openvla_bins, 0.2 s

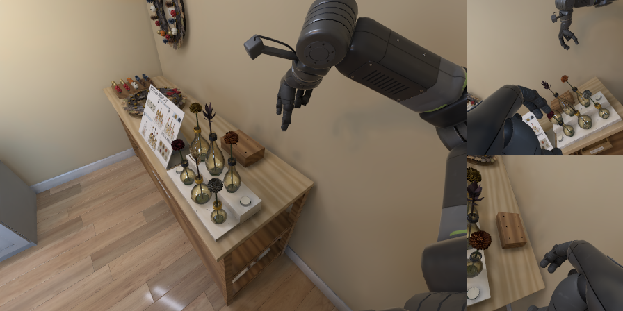R 125 -95 482, -2 76 65, 13 -64 75, 58, tips 15 10 124, 24 83 125, 6 83 125, -10 41 66, -22 39 59. L -402 35 266, 29 48 83, -66 73 -19, 53, tips 15 -13 124, 24 -81 125, 6 -81 125, -10 -41 66, -22 -39 59. Base. Head -17 41. Camera 1489, 0 -75 -66

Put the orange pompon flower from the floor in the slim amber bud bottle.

done
